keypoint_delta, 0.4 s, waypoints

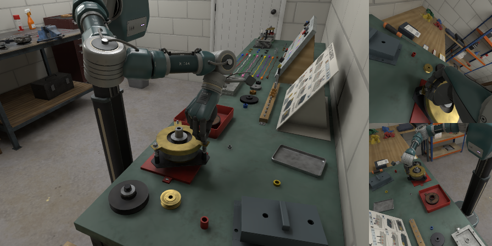R 50 412 613, 0 100 0, -58 0 -81, 1, tips 13 38 124, 24 60 125, 5 48 124, -11 43 55, -22 42 50. Base. Camera 534, -1 51 86, 100 2 0

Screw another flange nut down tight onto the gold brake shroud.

R501501497509499503496500496t500496500i500504500m500504501r500500500l500500500
